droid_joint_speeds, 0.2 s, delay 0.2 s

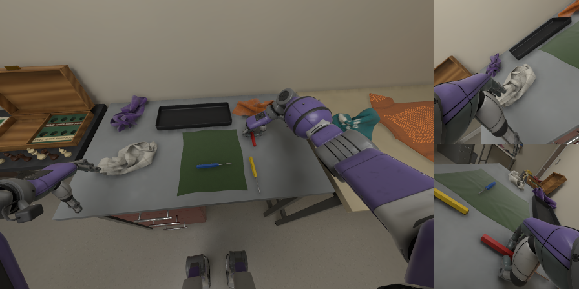R joints 70 26 -39 43 83 -79 -90, 556 -208 796, 0 0 -100, 5 100 0, 4, tips 18 33 106, 18 60 108, 6 44 65, -10 41 58. L joints -20 45 37 139 48 -69 16, 315 359 925, 0 0 -100, -100 0 0, 96, tips 15 12 123, 21 -106 124, 4 -106 125, -13 -107 122. Torso joints 464. Base. Head -5 55. Camera 143 -6 1341, 57 -5 -82, -9 -100 0

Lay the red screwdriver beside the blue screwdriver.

[-0.02, 0.09, 0.02, 0.24, 0.01, -0.07, 0.17, 1.00, 0.000, 0.000, 0.000, 0.000, 0.000, 0.000, 0.000, 0.000, 0.000, 0.000, 0.000, 0.000, 0.00, 0.00, 0.00, 0.00, 0.00, 0.00, 0.00, 0.00, 0.000, 0.000, 0.000, 0.000, 0.000, 0.000, 0.000, 0.000, 0.000, 0.000, 0.000, 0.000, 0.000, 0.000, 0.000, 0.00, 0.00, 0.00]
